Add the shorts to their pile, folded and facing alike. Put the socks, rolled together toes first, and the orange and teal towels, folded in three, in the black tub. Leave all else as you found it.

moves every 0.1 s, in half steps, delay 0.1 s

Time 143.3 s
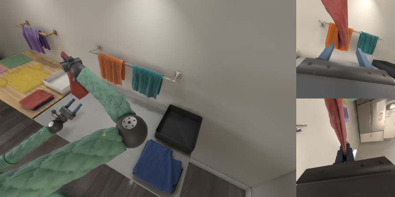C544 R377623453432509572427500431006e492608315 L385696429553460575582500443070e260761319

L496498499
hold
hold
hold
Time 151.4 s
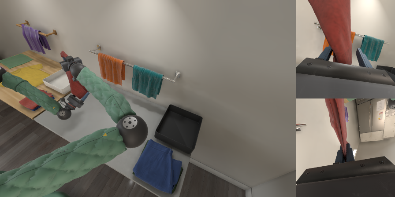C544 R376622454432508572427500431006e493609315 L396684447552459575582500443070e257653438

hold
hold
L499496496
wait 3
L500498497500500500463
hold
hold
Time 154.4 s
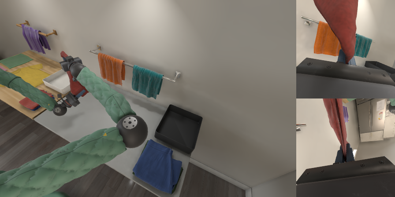C544 R376622454432508572427500431006e493609315 L394683448569461561566500425004e248647438

R497498497 L490494501500534500500e472470499
L492494500499534501500e476474498
L492494500499534501500
L490494498500534503500
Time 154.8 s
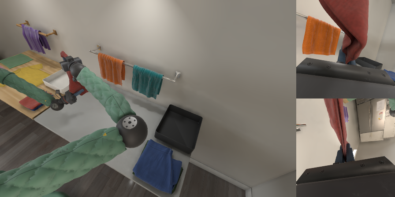C544 R376622454432508572427500431006e493609315 L392683449582461543546500411004e240640438

L492496497500534503500e489474500
L492496500500534506500e496468501
L492496497498534507500
L490496496500534508500e490484498
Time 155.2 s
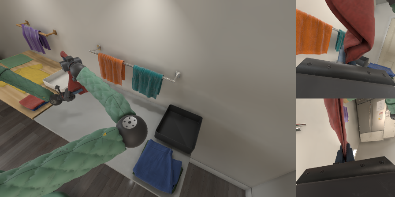C544 R376622454432508572427500431006e493609315 L390683449591464522524500403004e234634437

L490494496501532507500e489496497
L487498496501532507500e497486500
Re494490508 L489498494500534508500e508484503
L492496491500534508500e511490503
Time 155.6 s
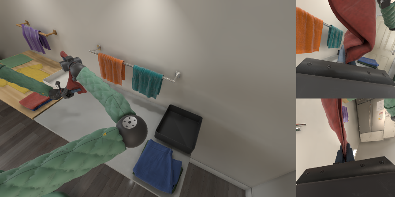C544 R376622454432508572427500431006e493609315 L388682449595468504504501400004e230630436

L493496493500534508500e514496503
L493496490501534507500e518494505
Re494490508 L495496491501532507500e527496508
L495498491503532509500e532492511
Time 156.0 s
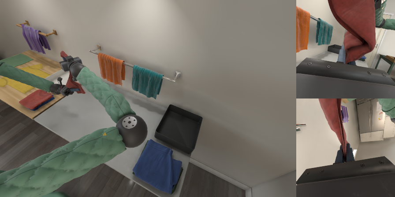C544 R376622454432508572427500431006e493609315 L386682447594474478478501403004e230627436

L497496491504534510500e544480511
L499496490504534510500e554472512
L500494489505532509500e562468513
L500494489505532509500
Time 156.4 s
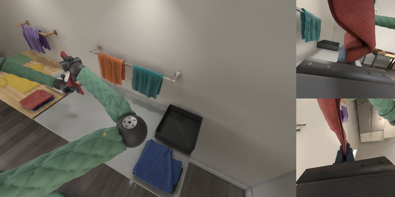C544 R376622454432508572427500431006e493609315 L385682446588481456456500410004e235623437

L500498489505532509500
L502494490504532507500
L502496490506530506500
L500494492506526506500
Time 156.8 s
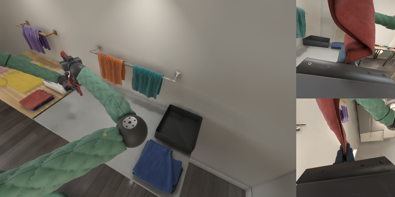C544 R376622454432508572427500431006e493609315 L385682445577487437437500422004e245615439

L500496492504520504500
L502496493501514504500
hold
hold
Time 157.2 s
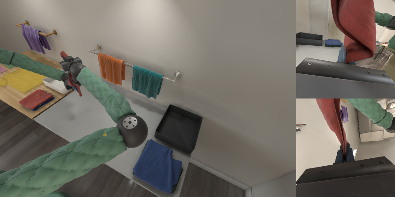C544 R376622454432508572427500431006e493609315 L386682444569491428427500431004e253612440

hold
hold
hold
R499498496488502511500 L500496494501502499500
R499498496474504528500 L500494494
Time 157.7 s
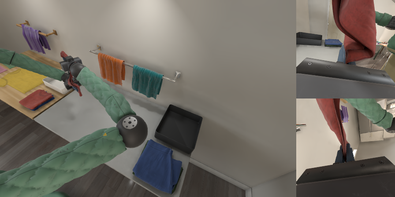C544 R376622454432508572427499431006e493609315 L385682444568491428427500431004e253612440

R497498497460506544500 L501492496
R497498497447506557500 L500490497
R496498496441506563500 L499488499
R492496494441506563500 L497488497
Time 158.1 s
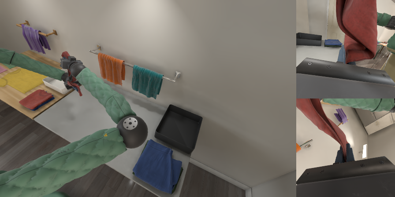C544 R376623454432509572431462439006e493611315 L386681443568491427427500432004e253612440

R489502491445506558500 L497490497
R489498491449506554500 L499490499
R489500491448506556500e491496511 L500490500
R490496493445508558500e494500514 L500490497
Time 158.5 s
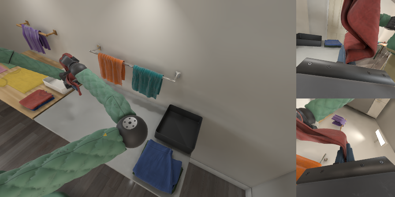C544 R376622453431509572459414471006e493610315 L385679444568491427427500432004e252611439

R492498494442508561500e491494511 L500490497
R490492493441508563500e494510511 L497488497
R492498494441508563500e497532511 L497488497
R494500494439508564500 L499488499
